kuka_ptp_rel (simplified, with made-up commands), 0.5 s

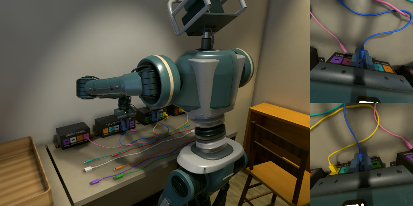R joints 87 20 -116 85 -91 63 -115, 475 -88 48, 0 -1 -100, -1 100 -1, 14. L joints 78 30 -103 89 -101 71 -118, 472 127 48, 0 0 -100, -1 100 0, 14. Torso joints 447. Base. Camera -541 634 609, 77 -54 -34, -57 -82 1

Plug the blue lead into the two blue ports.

R: PTP_REL {A1 -0.51, A2 -0.57, A3 0.71, A4 -2.31, A5 1.02, A6 0.20, A7 -2.00}
R: GRIP(0.0)
L: PTP_REL {A1 -0.04, A2 -0.99, A3 0.40, A4 -2.57, A5 0.74, A6 0.07, A7 -1.74}
L: GRIP(0.0)
